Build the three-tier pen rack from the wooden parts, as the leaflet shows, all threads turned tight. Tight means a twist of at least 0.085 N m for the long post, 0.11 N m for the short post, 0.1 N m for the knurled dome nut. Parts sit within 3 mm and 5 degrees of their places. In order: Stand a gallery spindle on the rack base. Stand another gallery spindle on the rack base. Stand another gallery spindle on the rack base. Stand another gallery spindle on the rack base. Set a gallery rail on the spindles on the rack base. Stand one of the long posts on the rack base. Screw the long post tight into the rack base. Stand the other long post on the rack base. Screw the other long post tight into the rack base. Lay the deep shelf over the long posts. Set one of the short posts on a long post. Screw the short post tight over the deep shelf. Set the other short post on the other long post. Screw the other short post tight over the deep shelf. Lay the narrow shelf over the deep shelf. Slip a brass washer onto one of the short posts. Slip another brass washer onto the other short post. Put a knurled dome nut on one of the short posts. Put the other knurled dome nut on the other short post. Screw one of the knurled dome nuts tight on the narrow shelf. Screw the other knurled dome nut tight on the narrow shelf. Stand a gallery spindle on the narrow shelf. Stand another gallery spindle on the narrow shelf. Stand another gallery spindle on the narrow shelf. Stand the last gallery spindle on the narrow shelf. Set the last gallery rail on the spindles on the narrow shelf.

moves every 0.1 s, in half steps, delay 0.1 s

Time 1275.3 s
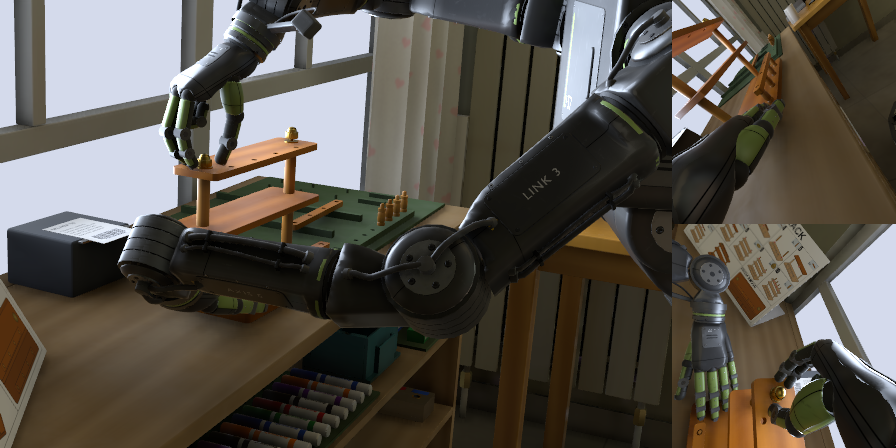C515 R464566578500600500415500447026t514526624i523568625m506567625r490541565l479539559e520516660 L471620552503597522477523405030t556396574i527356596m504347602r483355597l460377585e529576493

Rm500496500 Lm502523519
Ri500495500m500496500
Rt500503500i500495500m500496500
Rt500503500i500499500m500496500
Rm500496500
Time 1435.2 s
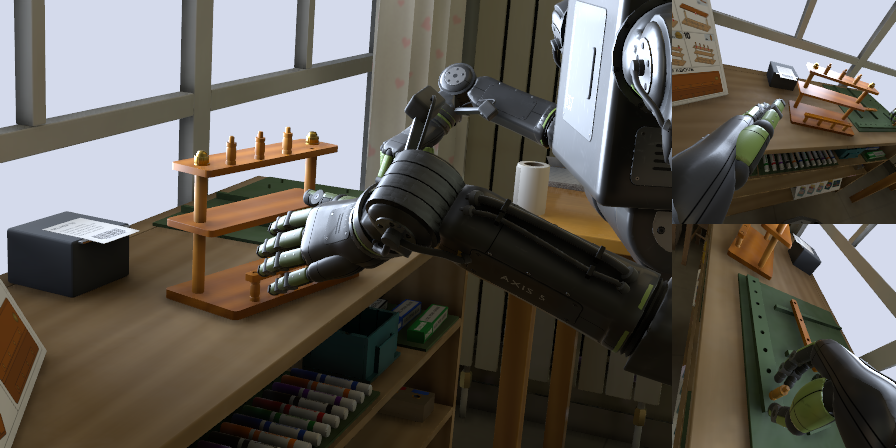C515 R534606705494600496417493444019t515530625i523564625m506565625r490540566l479539559e609572676 L514576513534557574592493462030t556396574i527356596m504347602r482355597l460377585e588572445

Rt500505500i500495500m500496500
Rt500505500i500495500m500496500
Rt500505500i500495500m500496500
Rt500505500i500495500m500496500
Rt500500499i500498500m500496500
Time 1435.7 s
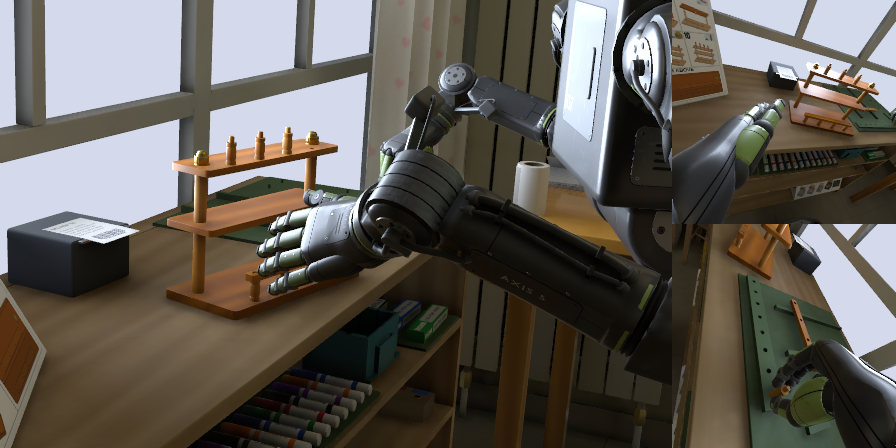C515 R534606705494600496417493444007t515536625i524558626m506559625r490540566l479539559e610572676 L514576513534557574592493462030t556396574i527356596m504347602r482355597l460377585e588572445

Ri500500499m500496500
Rt500500499m500498500
Rt501508498i500496499m500500499
Rt501511498i499494499m500499499r500500497l500501498
Rt500509498i499495499l501500497
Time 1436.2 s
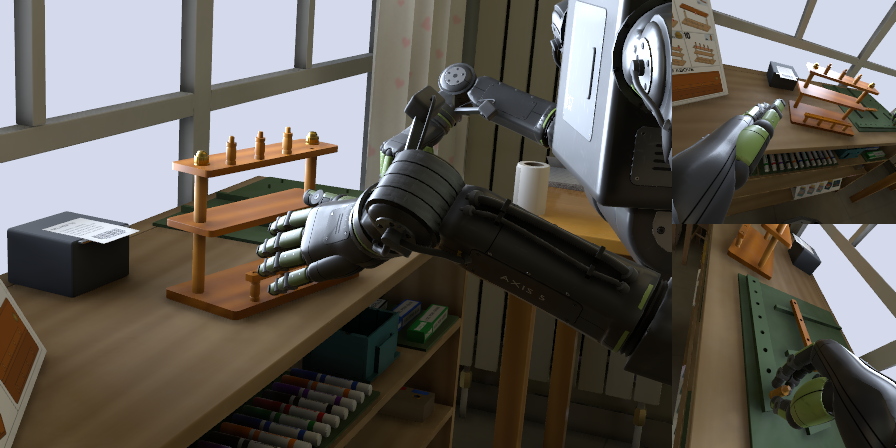C515 R534606705494600496417493444005t515537624i524557626m506558625r490540566l479539559e609572676 L514576513534557574592493462030t556396574i527356596m504347602r482355597l460377585e588572445

R501494499i499494498m500497498
R500490500t501507498r500500497l501500497
R499484499
R497476497t502508498r500500497l500500498
R494462489m500497499r500500497l500501498
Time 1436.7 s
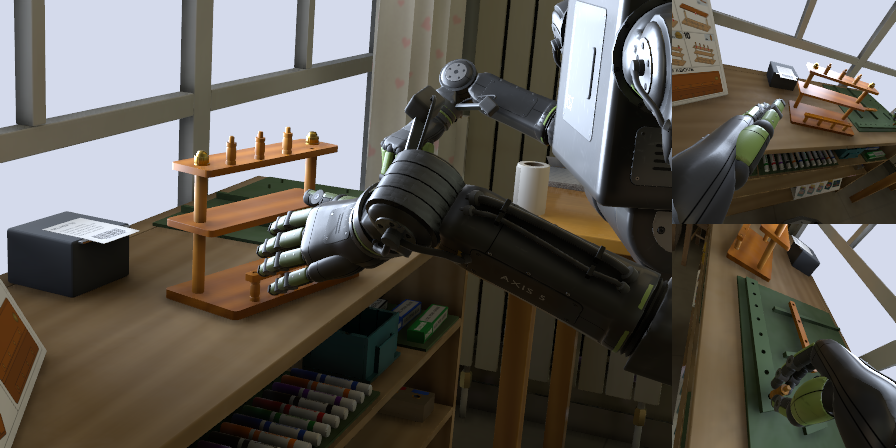C515 R534603705494600496417493444004t515538624i525557625m506557624r490540561l479539555e610571677 L514576513534557574592493462030t556396574i527356596m504347602r482355597l460377585e588572445

R490446479
R480438455i498494498r500501498l500501498
R468436432499502499500r499501498
R462436421t502509497l500501498
R462440418497500500500r499501498
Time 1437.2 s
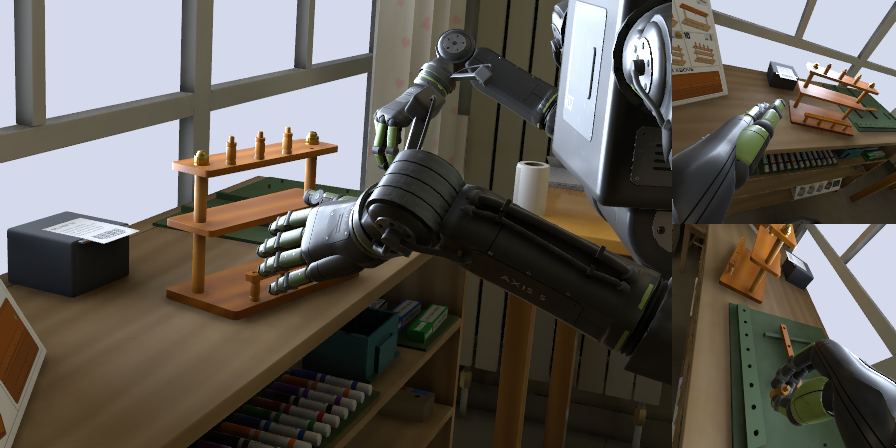C515 R527586690495600496417493445004t515538624i524557626m506557625r490541557l479541552e609570678 L514576513534557574592493462030t556396574i527356596m504347602r482355597l460377585e588572445

R462444415t502510497i498493498m500496499
R462444415r500501499l500501499e479484519
R460446416r500502499e475478523
R460450416497500500500m500496498e466474526
R460452413e462470527
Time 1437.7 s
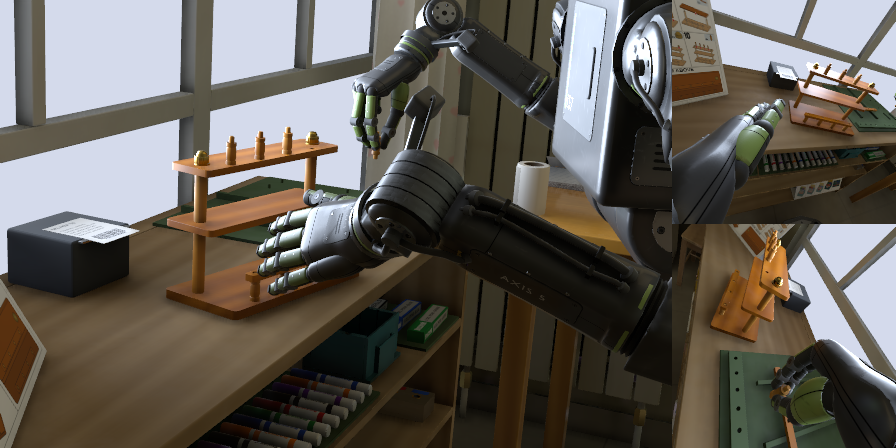C515 R517573669495600495417493445004t515538624i524557626m506557625r490543556l478542551e602565684 L514576513534558574592493462030t556396574i527356596m504347602r482355597l460377585e588572445

R460454410e458460532
R458454411
R458454411496500501500
R458454411
R460456413
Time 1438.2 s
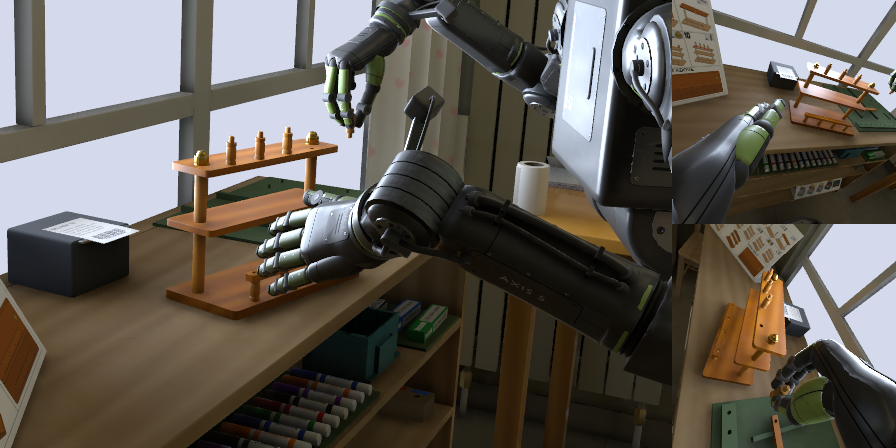C515 R506561645495600493417492444004t515538625i524556626m506557625r490543556l478542551e588548693 L514576513534557574592493462030t556396574i527356596m504347602r482355597l460377585e588572445

R464462423
R470468437499502501500e470316510
R470474442e467330490
R470494437e450364474
R468516435497500503500e440394464
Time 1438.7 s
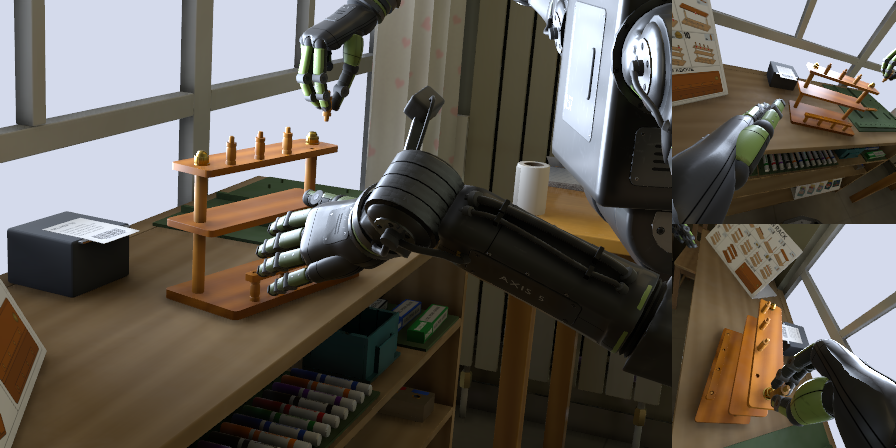C515 R498555627495600493417492445004t515538625i524556626m506557625r490543556l478542551e577504694 L514576513534557574592493462030t556396574i527356596m504347602r482355597l460377585e587572445

R477530455
R490532479
R497520497
R501508501
R501500501499500501500
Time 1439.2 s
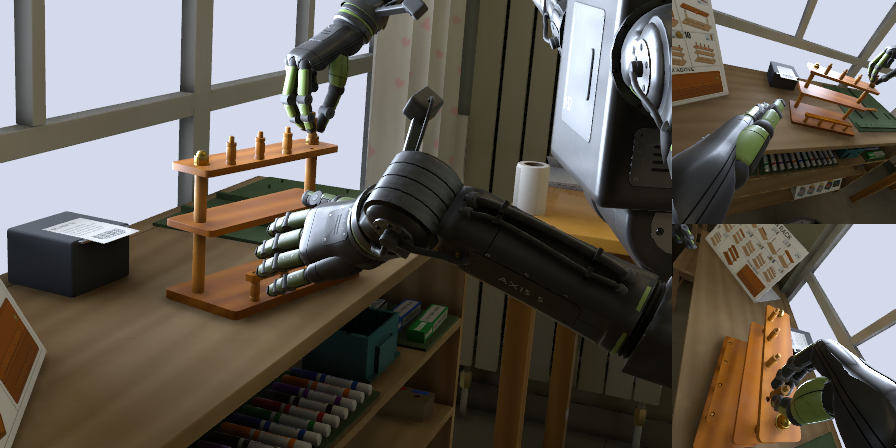C515 R495561620495600492417491445004t515538625i524556626m506557625r490543556l478542551e569496690 L514576513534557574592493462030t556396574i527356596m504347602r482355597l460377585e587572445

R500498500
hold
Rt503510497i498492497m500497499
hold
R501500499
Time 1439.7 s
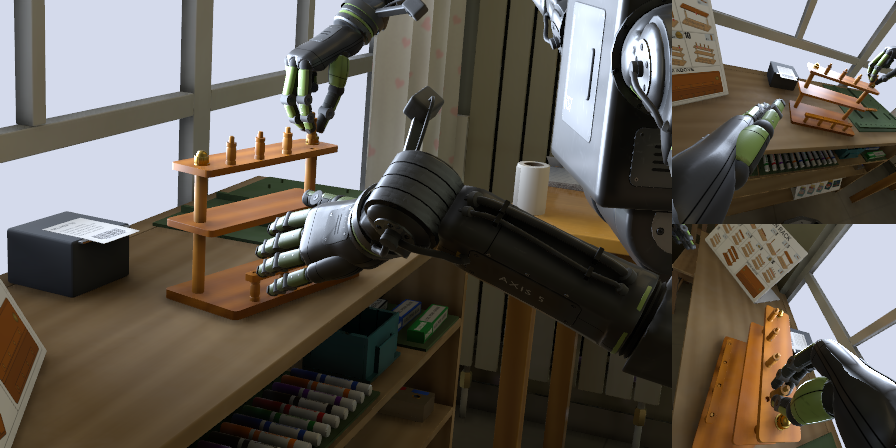C515 R495561620494599492417491445004t515537625i524556626m506557625r490543556l478542551e569496690 L514576513534557574592493462030t556396574i527356596m504347602r482355597l460377585e587572445

R503504497503500497500
R503506497
hold
R500502500
R500502500
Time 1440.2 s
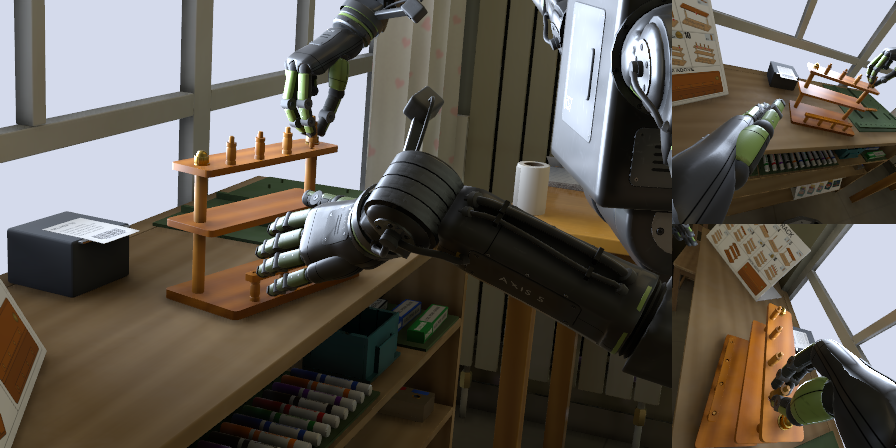C515 R495562620496600493417492445004t515537625i524556626m506557625r490543556l478542551e568495689 L514576513534557574592493462030t556396574i527356596m504347602r482355597l460377585e587572445

R500502500
R501504501
hold
hold
hold
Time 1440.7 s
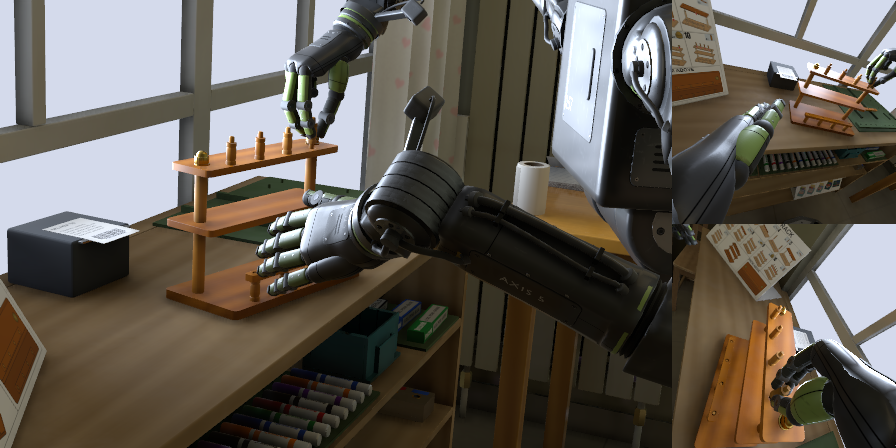C515 R495563620495600493417492445004t515537625i524556626m506557625r490543556l478542551e568495689 L514576513534557574592493462030t556396574i527356596m504347602r482355597l460377585e587572445

R500500500
R500498500501500499500
R503496500
R503496500504500499500
hold
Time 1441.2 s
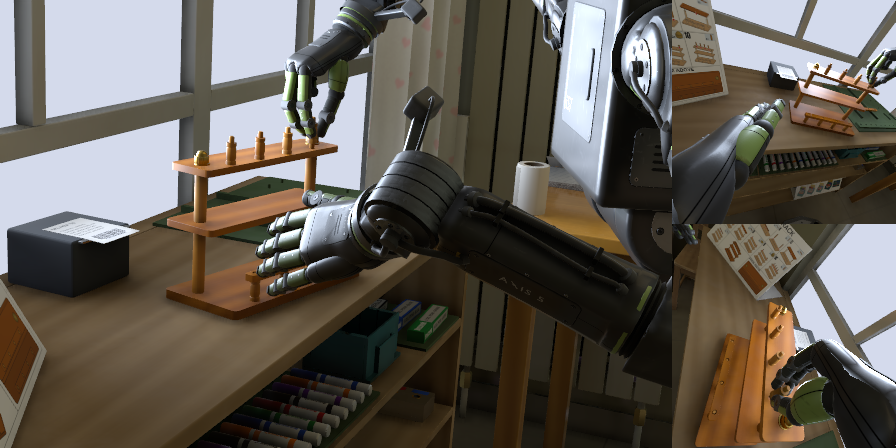C515 R496563620496600494417494445004t515537625i524556626m506557625r490543556l478542551e568494689 L514576513534557574592493462030t556396574i527356596m504347602r482355597l460377585e587572445

R500500500
R500502500
R501504501
R503504500
R501504499
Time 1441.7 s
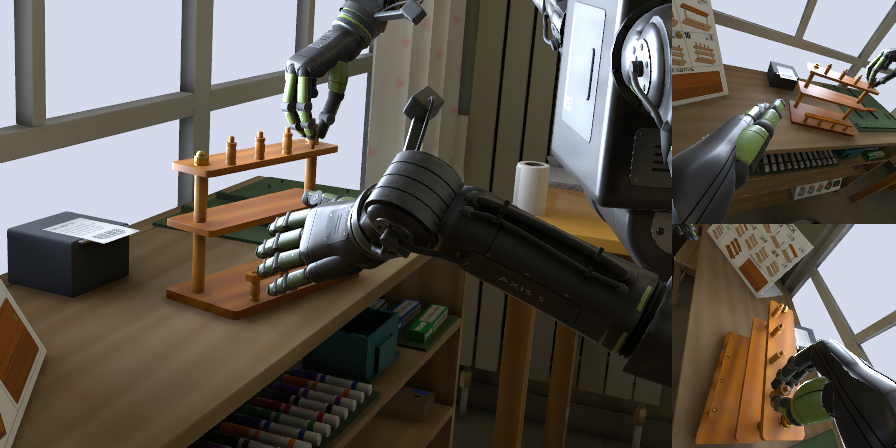C515 R496563620496600495417494445004t515537625i524556626m506557625r490543556l478542551e567494689 L514576513534557574592493462030t556396574i527356596m504347602r482355597l460377585e587572445

hold
hold
hold
R501502501
R501506501t501507498i499495498m500499499
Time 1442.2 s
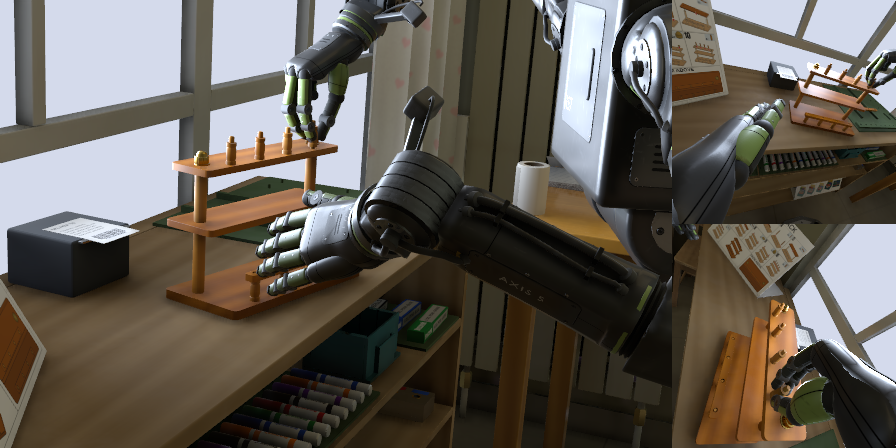C515 R496564620496600495417494445004t515537625i524556626m506557625r490543556l478542551e567494688 L514576513534557574592493462030t556396574i527356596m504347602r482355597l460377585e587572445

Rt500502500i500498500m500499500
Rt500499500i500501500m500501500
Rt500497500i500503500m500503500
Rt500495500i500505500m500505500
Rt500490499i500510499m500511500r500498503l500498504
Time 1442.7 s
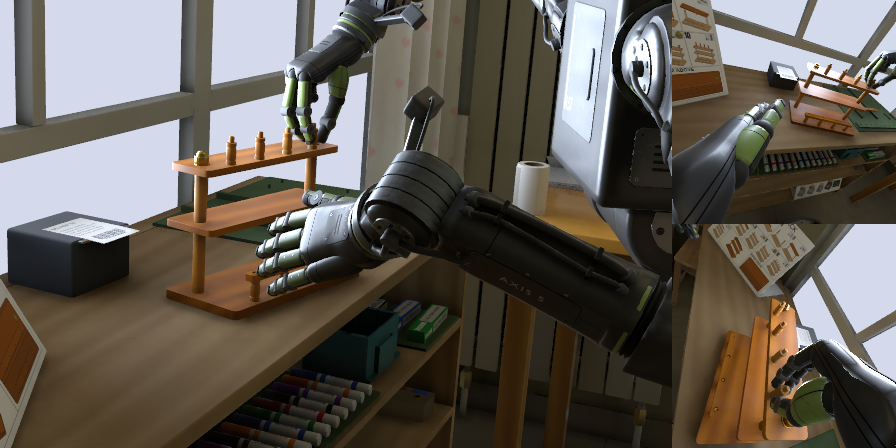C515 R496565620496600495417494445010t515534625i524559626m506560625r490543556l478542551e567494689 L514576513534557574592493462030t556396574i527356596m504347602r482355597l460377585e587572445

Rt500492499i500508499m500507500r500499503l500499503
Rt500495499i500505499r500498506l501498506
Rt500499500i500501500r500499503l501499503
Rm500499500r500500502l500500502
Rr500500502l500500502
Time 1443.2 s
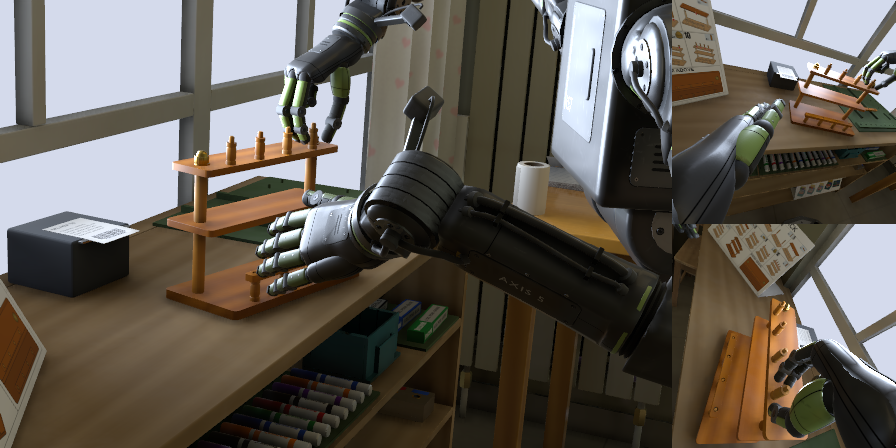C515 R496565620496600495417494445024t515527624i524567625m506566625r490541562l478540556e567494689 L514576513534557574592493462030t556396574i527356596m504347602r482355597l460377585e587572445

R500494500
R500490500r500500502
R500482500r500500502l500500502
R501472499m500501500r500500502
R501450501
R502436510500502500500r500499501l501500501
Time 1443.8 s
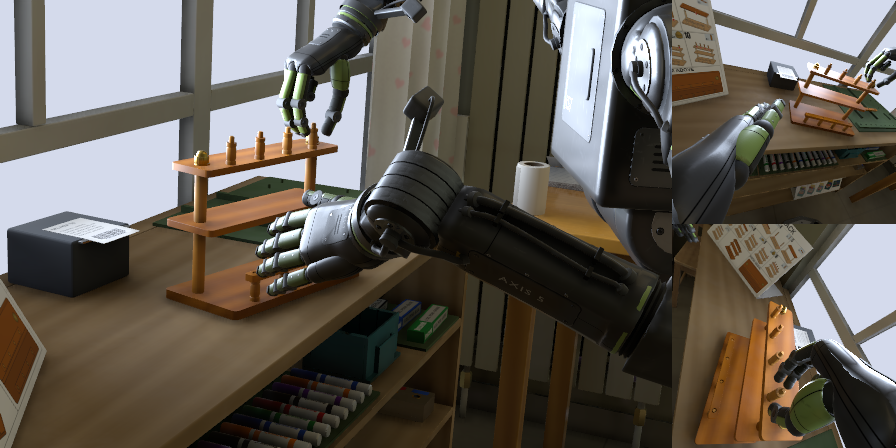C515 R496558620496600495417494445024t515527624i524567625m506567625r490541565l478539559e569493689 L514576513535557574592493462030t556396574i527356596m504347602r482355597l460377585e587572445

R502452541500512500500r500499501
R502480575500524500500
R504514593500534500500
R504534590501534499500
R502528555501522499500
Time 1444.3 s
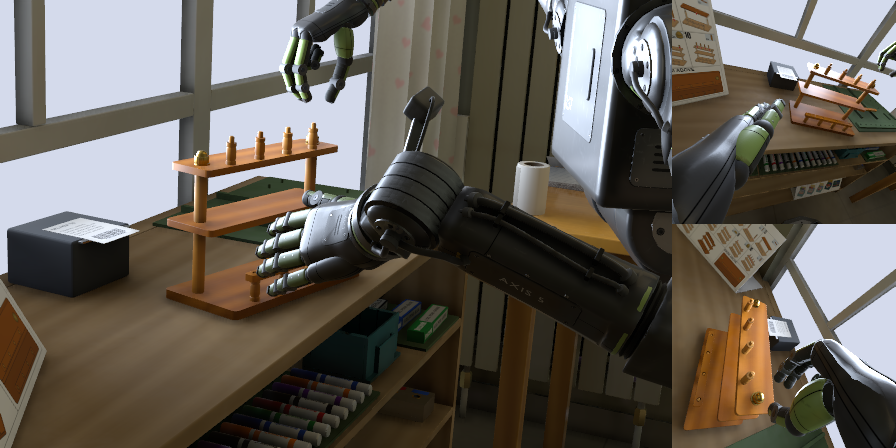C515 R496556638495600495407494464025t515527624i524567625m506567625r490540566l479539560e581509696 L514576513534557574592493462030t556396574i527356596m504347602r482355597l460377585e587572445

hold
hold
hold
R501500499
hold
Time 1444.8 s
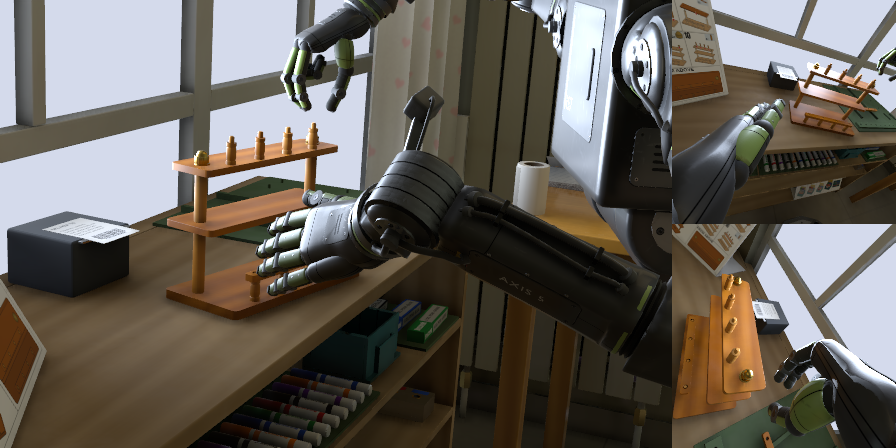C515 R496557640495600496406494467025t515527624i524567625m506567625r490540566l479539560e582513696 L514576513534557574592493462030t556396574i527356596m504347602r482355597l460377585e588572445

R501500501
R497500506501502501500e500516503
R492500511501502504500
R486504520501504507500
R482506527500508508500
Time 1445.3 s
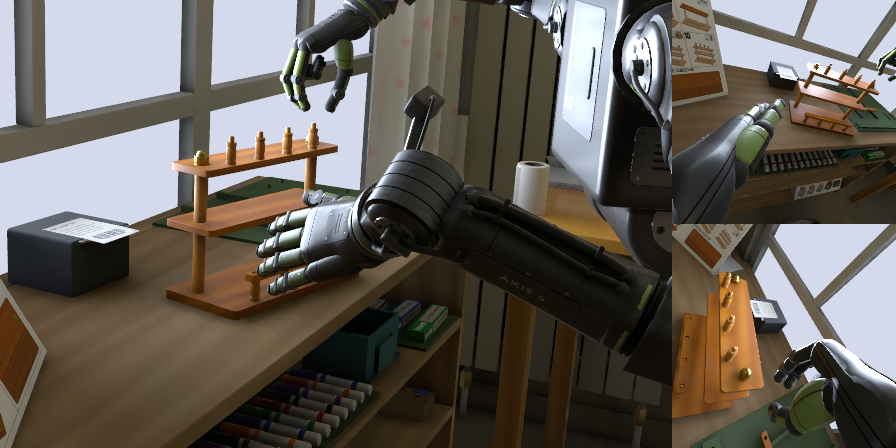C515 R495557642493600497405493468025t515527624i524567625m506567625r490540566l479539560e582518697 L514576513534557574592493462030t556396574i527356596m504347602r482355597l460377585e588572445

R478510537500512511500
R475516545500514511500e506578497
R475522554502518510500e506580491
R479530561503522508500e508588486
R484538565502526510500e513602476
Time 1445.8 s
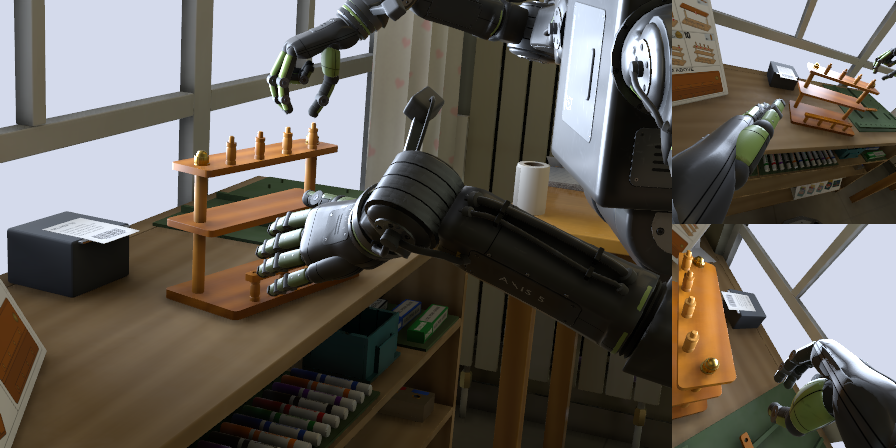C515 R488562654484599499403484481025t515527624i524567625m506567625r490540566l479539560e584540695 L514576513534557574592493462030t556396574i527356596m504347602r482355597l460377585e588572445

R491548569500530506500e514606469
R498556571500532503500e514602460
R505564566500534497500e511596455
R513570561500534494500e512590448
R522574552497532492500e512582445
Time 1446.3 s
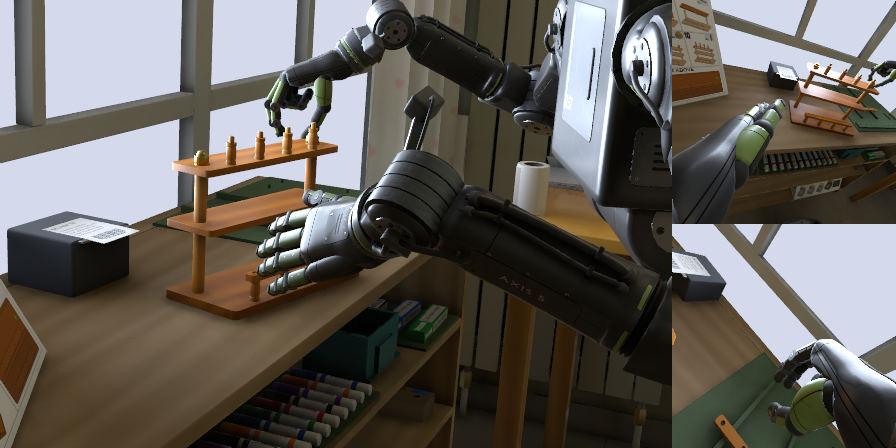C515 R487577673482598503402482510025t515527624i524567625m506567625r490540566l479539560e587567684 L514576513534557574592493462030t556396574i527356596m504347602r482355597l460377585e588572445

R527572544497530489500e511572446
R530570535497526489500e511562449
R529560525498522490500e509548453
R526550517498518490500e507536462
R520534511499512493500e504524473
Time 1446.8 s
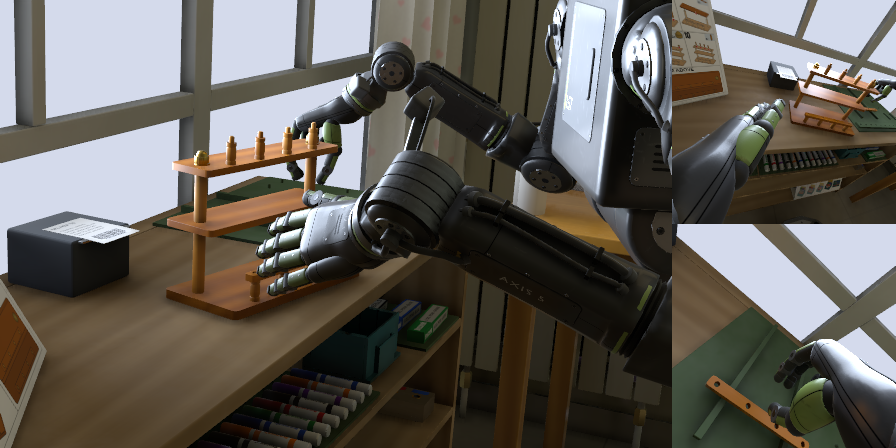C515 R495596683492600503406491534025t515527624i524567625m506567625r490540566l479539560e590582671 L514576513534557574592493462030t556396574i527356596m504347602r482355597l460377585e588572445

R511520506499508496500e501516484
R504508501e499506493
hold
hold
hold
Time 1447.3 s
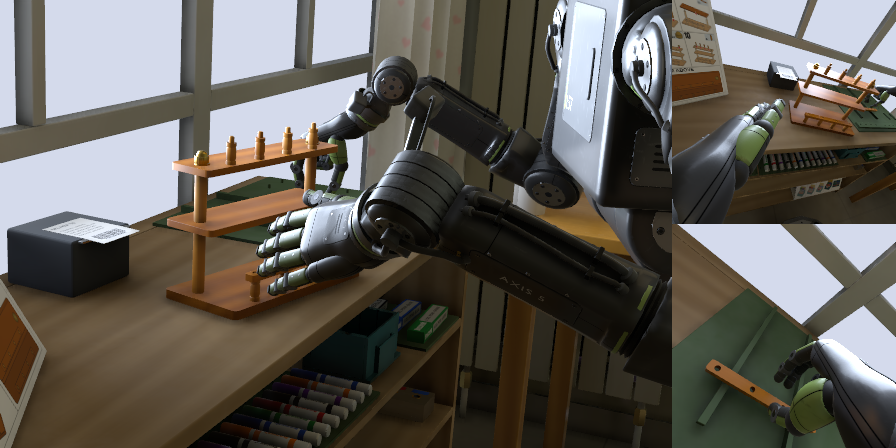C515 R497600684495600502408494538025t515527624i524567625m506567625r490540566l479539560e591584669 L514576513534557574592493462030t556396574i527356596m504347602r482355597l460377585e587572445

R501516501
R503534500
R503538500
R500532500
R500518500
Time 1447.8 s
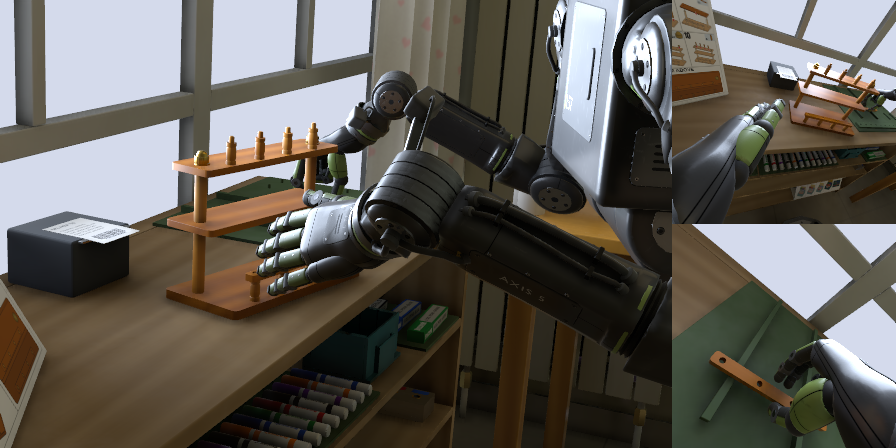C515 R497607684495600502408494538025t515527624i524567625m506567625r490540566l479539560e593586666 L514576513534557574592493462030t556396574i527356596m504347602r482355597l460377585e588572445

R500506500
hold
R500500500499500499500
Rt500505500i500496500m500496500
hold
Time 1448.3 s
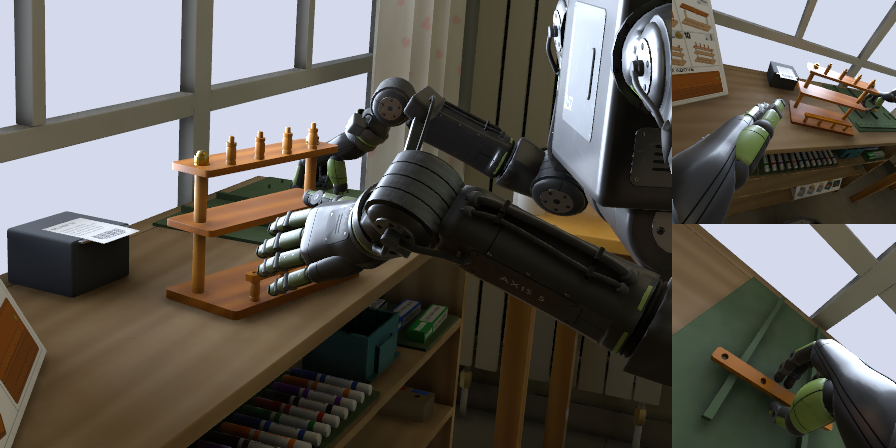C515 R497608684495600502408495538023t515528624i524566625m506566625r490540566l479539560e593586666 L514576513534557574592493462030t556396574i527356596m504347602r482355597l460377585e588572445

Ri500496500m500496500
Rt500504500i500496500m500495500
Rt500504500i500496500
Rt500504500i500495500m500495500
Rt500502499i499499499m500499499
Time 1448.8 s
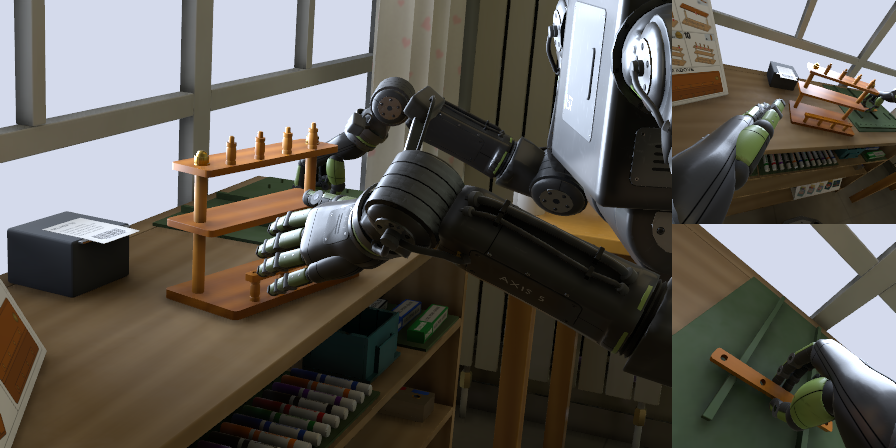C515 R497608684495600502408495538013t515532625i524561626m506561626r490540566l479539560e593586666 L514576513534557574592493462030t556396574i527356596m504347602r482355597l460377585e588572445

Rt501507498i499498499m500498499r500500499l500500498
Rt501511496i499497498m500496497r500500497
Rt501512497i499496499l501500497
Rt501511497i499494499m499494498r500500497
R501494499r500500497l501500497
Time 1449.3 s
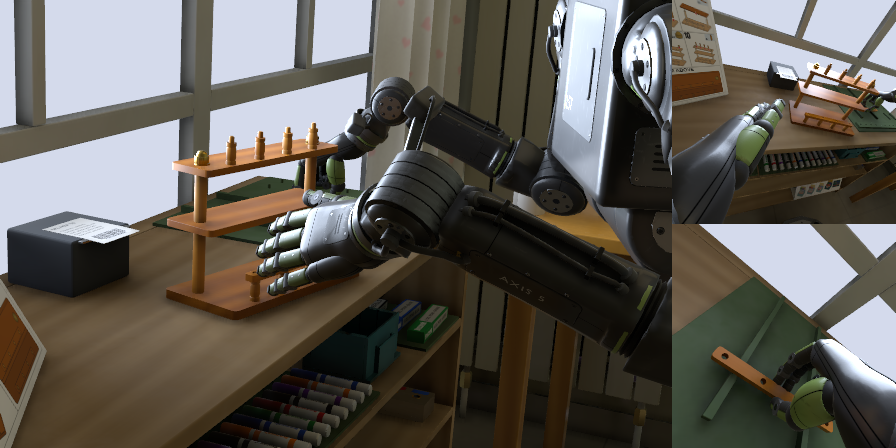C515 R497608684495600502408495538012t515534624i523561626m506561625r490540563l479539557e593586666 L514576513534557574592493462030t556396574i527356596m504347602r482355597l460377585e588572445

R501488499i499494498
R500482500r500500497l500500498
R499476499m500495498r500500497l500500498
R497458489
R494440477500502500500r500501497l500501498
